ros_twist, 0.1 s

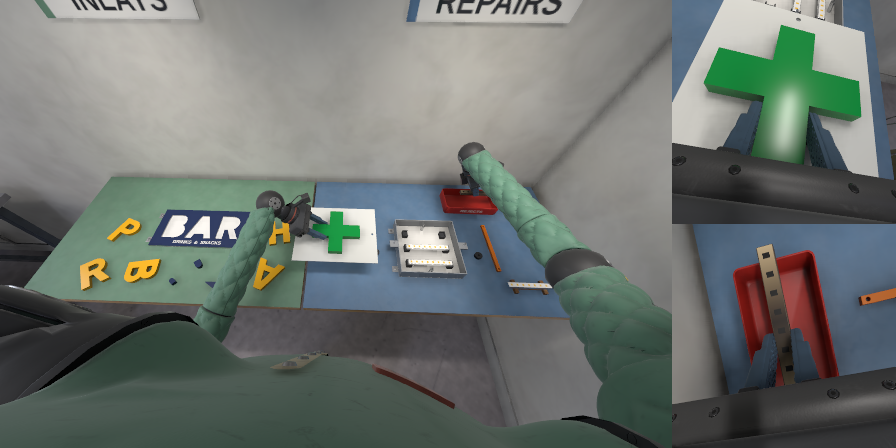R 955 -393 89, 8 -45 -89, -99 -17 0, 17. L 606 170 123, 14 -75 -64, -98 -18 0, 48. Base. Camera 135 15 859, 56 13 -82, 22 -98 0

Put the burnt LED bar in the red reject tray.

right_twist: {linear: {x: -0.015, y: 0.073, z: -0.039}, angular: {x: -0.10, y: 0.08, z: 0.00}}
right_gripper: {position: 0.009}
left_twist: {linear: {x: 0.000, y: 0.000, z: 0.000}, angular: {x: 0.00, y: 0.00, z: 0.00}}
left_gripper: {position: 0.035}
cmd_vel: {linear: {x: 0.000, y: 0.000}, angular: {z: 0.00}}
